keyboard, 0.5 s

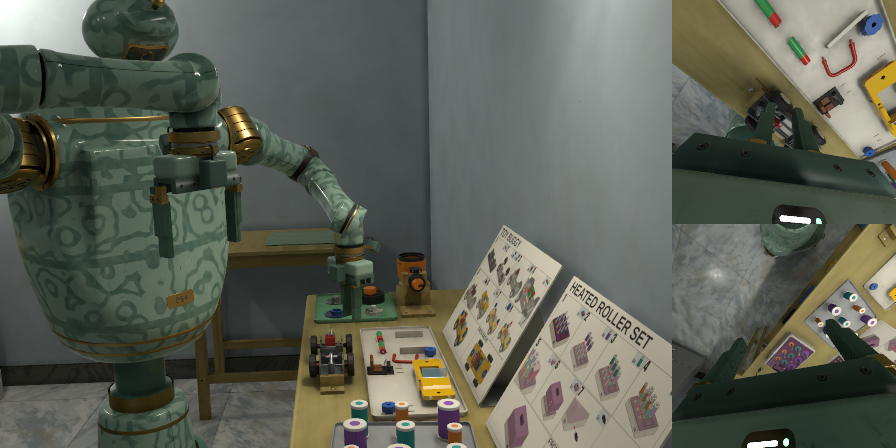R -194 182 941, 0 100 0, 63 0 78, 110. L 18 459 1473, 1 100 -1, 57 -1 -82, 24. Base. Camera 569, -1 17 98, 100 4 0

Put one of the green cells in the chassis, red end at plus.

L> d58 f17 w27 k1 q49
